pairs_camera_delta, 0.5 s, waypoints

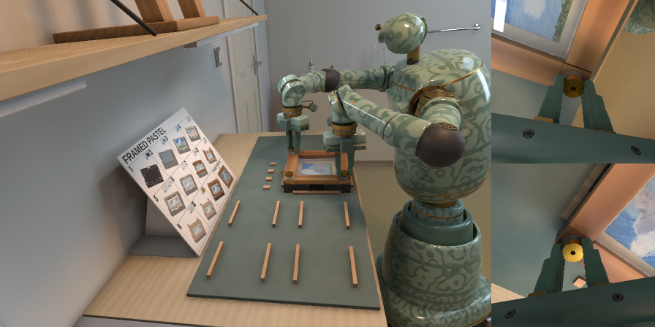R 169 -55 1243, 8 92 39, 61 26 -75, 22. L 290 24 1032, 11 92 39, 99 -8 -9, 22. Base. Camera 531, -10 -91 -40

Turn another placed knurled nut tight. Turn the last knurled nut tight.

R: position x=+1 y=+0 z=-1 rotation rx=-4.8 ry=-50.6 rz=-21.2 grip=+11 | L: position x=+0 y=-1 z=+1 rotation rx=-5.5 ry=-50.0 rz=-21.7 grip=+11 | base forward=+0 left=+0 turn_left=+0.0
